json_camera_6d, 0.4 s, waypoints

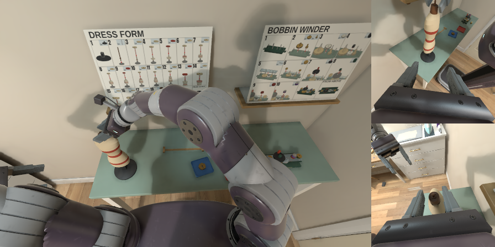R -313 36 585, -80 43 42, -9 -77 63, 45. L -482 181 528, 65 4 76, 57 64 -52, 71. Base. Camera 801, 0 -63 -77
{"right": {"position": [-0.313, 0.036, 0.585], "rotation": [-0.599, -0.467, -0.650, -0.085, -0.770, 0.632], "gripper": 0.045}, "left": {"position": [-0.482, 0.181, 0.528], "rotation": [0.502, -0.770, -0.393, 0.569, 0.637, -0.520], "gripper": 0.071}, "base": [0.000, 0.000, 0.000]}

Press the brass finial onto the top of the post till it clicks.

{"right": {"position": [-0.302, 0.034, 0.584], "rotation": [-0.598, -0.468, -0.651, -0.085, -0.770, 0.632], "gripper": 0.045}, "left": {"position": [-0.482, 0.181, 0.528], "rotation": [0.502, -0.770, -0.393, 0.569, 0.637, -0.520], "gripper": 0.071}, "base": [0.000, 0.000, 0.000]}
